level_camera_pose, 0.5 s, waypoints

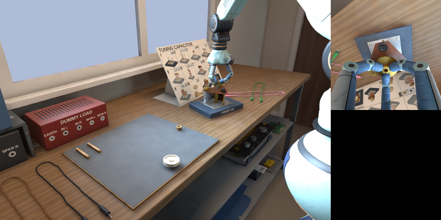R 224 310 986, 0 100 0, -98 0 18, 14, tips 0 -16 132, 14 8 132, -12 7 131. Base. Camera 1234, -1 40 91, 100 3 0
R556578496500600500402500518014t500500500i500500500m500500500 B500500500

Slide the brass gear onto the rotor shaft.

R556580496501600500402501519000t500509494i487492490m512494491
